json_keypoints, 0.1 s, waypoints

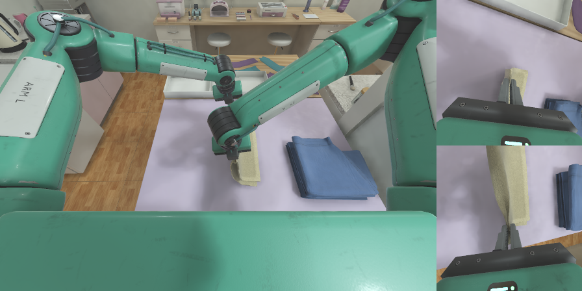R 408 -59 1012, 21 -20 -96, 1 -98 21, 7. L 671 -57 1010, 31 -20 -93, 0 -98 21, 4. Base. Head 0 56. Camera 127 0 1489, 55 0 -83, 0 -100 0
{"right": {"points": [383.6, -35.2, 1126.6, 408.1, -46.2, 1008.8, 408.4, -72.1, 1014.3]}, "left": {"points": [634.3, -32.7, 1122.0, 671.2, -68.9, 1013.0, 671.2, -45.2, 1007.9]}, "base": [0.0, 0.0, 0.000], "head": [-0.001, 0.981]}

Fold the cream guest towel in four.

{"right": {"points": [382.8, -7.1, 1095.8, 407.4, -15.7, 978.0, 407.7, -39.4, 982.2]}, "left": {"points": [633.9, 5.5, 1088.2, 670.7, -36.7, 981.5, 670.6, -14.9, 975.3]}, "base": [0.6, 0.1, 0.000], "head": [0.009, 0.977]}
